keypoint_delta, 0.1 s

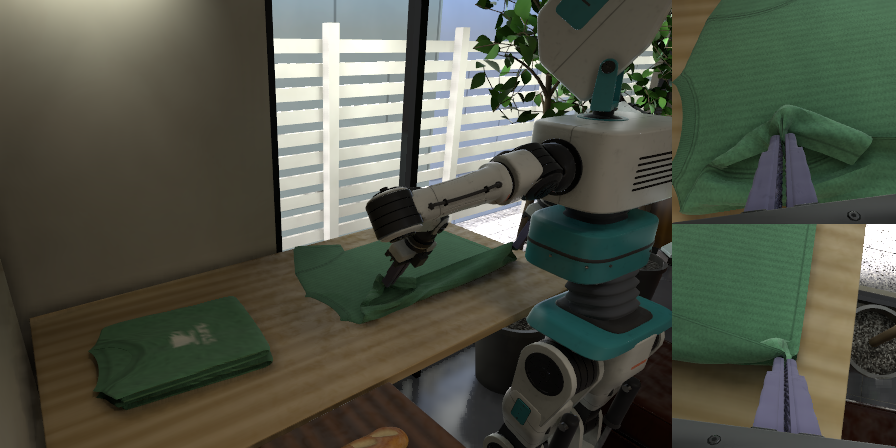R 589 593 1368, -26 91 32, 78 0 63, 2. L 148 603 1137, -32 86 41, 78 0 62, 5. Base. Camera 658, 0 36 93, 100 0 0

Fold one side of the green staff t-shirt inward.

R505492503507507484514507489 L491489511505509485512509491 B500500500
